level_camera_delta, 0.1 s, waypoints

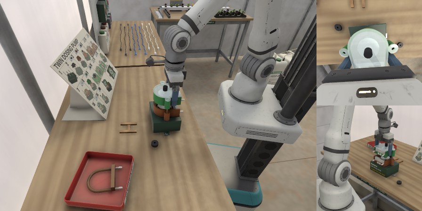R 65 434 585, 0 100 0, -15 0 99, 92. Base. Camera 575, 2 64 77, 100 -3 0

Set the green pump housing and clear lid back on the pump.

R500505500500500500490 B500500500
